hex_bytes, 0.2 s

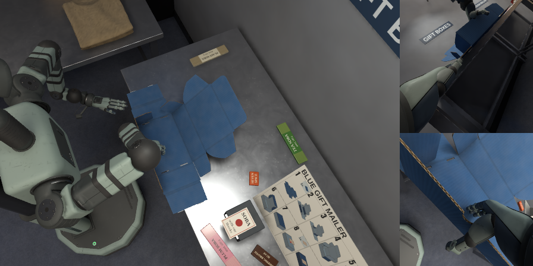R -165 1268 440, -26 96 -12, 88 29 37, 81, tips 13 -6 103, 18 89 104, 3 91 105, -10 91 102. L -354 1373 682, 61 78 -10, -78 62 12, 24, tips 47 -87 62, 23 -120 81, 4 -128 88, -14 -119 86. Base. Camera 2097, 4 92 39, 100 -4 0

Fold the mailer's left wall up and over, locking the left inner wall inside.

8008008008008008000008008008008008008007FF7F280880080080078E74788280481A83FB3B800800800800800800800800800800800800800800800
